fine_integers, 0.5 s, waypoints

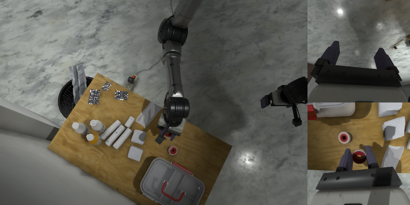R 565 -413 78, 41 -16 -90, -37 -93 0, 36. L 447 40 90, 0 0 -100, 0 -100 0, 94. Base. Camera 693 -465 1054, -26 0 -97, 2 100 -1
56544,-41335,7813,29257,-5649,6732,3593,44681,3993,9026,-31412,-5,-1,9400,0,0,0

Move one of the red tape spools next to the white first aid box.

61572,-30105,6510,29019,-6420,6604,2300,44655,4015,9084,-31417,-9,-2,9400,14,39,-5
